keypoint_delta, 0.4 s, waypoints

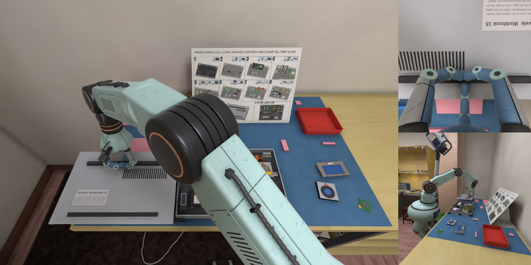R -248 582 314, 1 96 -29, -86 15 48, 8, tips 0 -8 133, 6 2 132, -19 11 132. Base. Head 0 52. Camera 648, 0 79 62, 100 0 0

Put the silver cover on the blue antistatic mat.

R484537499491501504504498496t500510492i487494488m515491490 B500500500
